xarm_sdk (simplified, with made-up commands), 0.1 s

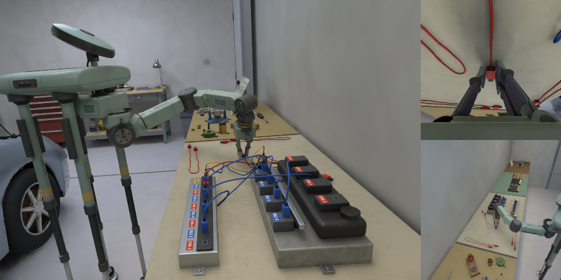R 759 109 34, -14 31 -94, -91 -42 0, 18. Base. Camera 976 -1020 447, -29 91 -29, 96 28 -8
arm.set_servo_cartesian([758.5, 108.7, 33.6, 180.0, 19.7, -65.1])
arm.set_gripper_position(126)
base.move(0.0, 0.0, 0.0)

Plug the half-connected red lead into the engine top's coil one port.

arm.set_servo_cartesian([759.2, 106.7, 70.1, 180.2, 17.0, -62.4])
arm.set_gripper_position(0)
base.move(0.1, 0.0, 0.0)
